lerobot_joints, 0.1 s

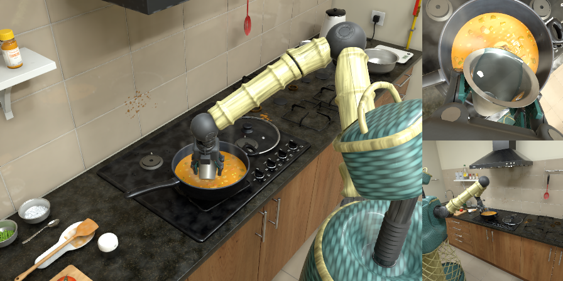R joints 159 52 11 124 -86 -69 -59, 592 -466 155, 9 -32 -94, -96 -27 0, 70. Torso joints 631. Base. Camera 162 608 1098, 29 -76 -58, -94 -35 -1
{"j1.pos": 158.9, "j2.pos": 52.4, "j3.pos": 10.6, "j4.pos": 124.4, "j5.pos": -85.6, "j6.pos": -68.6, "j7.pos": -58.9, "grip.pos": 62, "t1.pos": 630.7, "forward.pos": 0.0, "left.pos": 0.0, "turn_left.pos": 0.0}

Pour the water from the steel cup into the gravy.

{"j1.pos": 159.4, "j2.pos": 55.0, "j3.pos": 10.8, "j4.pos": 122.7, "j5.pos": -81.2, "j6.pos": -68.2, "j7.pos": -63.2, "grip.pos": 54, "t1.pos": 630.6, "forward.pos": 0.0, "left.pos": -0.1, "turn_left.pos": 0.0}
